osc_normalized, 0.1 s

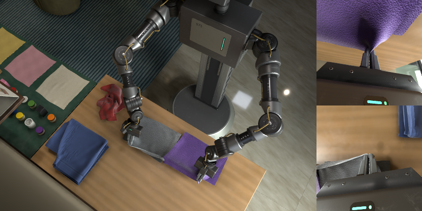R 701 -139 868, 50 8 -86, 17 -99 0, 4. L 671 292 867, 51 -3 -86, 7 100 0, 4. Base. Camera 1091 355 2482, -37 -27 -89, -54 84 -3

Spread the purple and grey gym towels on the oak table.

[-0.050, 0.001, 0.092, -0.002, -0.039, -0.028, 1.00, -0.026, -0.001, 0.091, -0.006, -0.032, 0.011, 0.94, 0.000, 0.000, 0.000]
